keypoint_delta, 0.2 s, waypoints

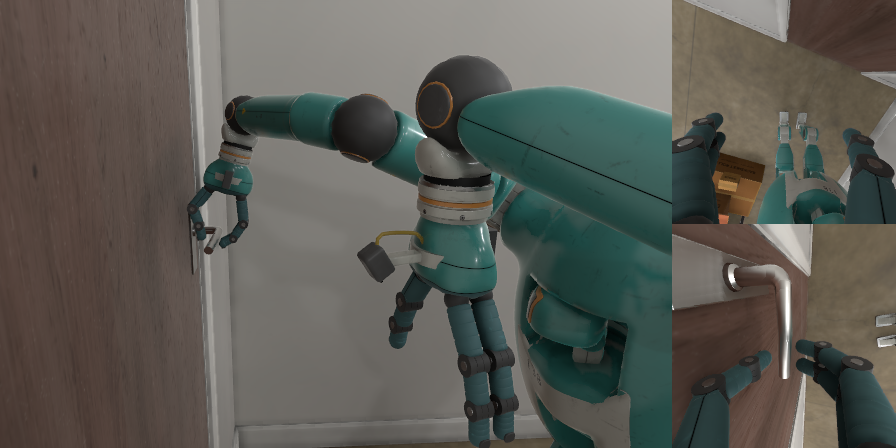R -225 297 917, -26 96 -11, 96 27 9, 26, tips 0 -22 145, 12 21 146, -12 21 146. L 98 252 396, 0 100 0, -38 0 93, 126, tips 0 75 145, 12 -74 147, -12 -74 147. Camera 1330, 1 28 96, 100 -2 0

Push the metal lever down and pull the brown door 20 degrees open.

R499503500506502500493498499t500503500i500496500m500496500
